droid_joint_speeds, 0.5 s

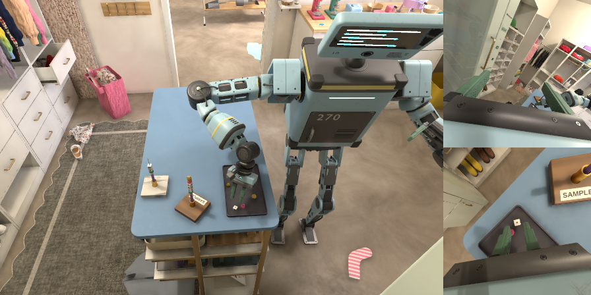R joints 62 88 -72 132 -130 69 82, 355 -432 73, 33 -18 -93, -47 -88 1, 26. L joints 55 33 -11 135 -114 63 26, 445 118 430, 60 -80 -7, -76 -59 27, 110. Torso joints 489. Base. Camera 1045 -482 1046, -71 -1 -71, -1 100 -1

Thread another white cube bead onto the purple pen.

[-0.11, -0.14, -0.06, -0.21, -0.14, -0.13, -0.01, 0.76, 0.00, 0.00, 0.00, 0.00, 0.00, 0.00, 0.00, 0.00, 0.000, 0.000, 0.000, 0.000]
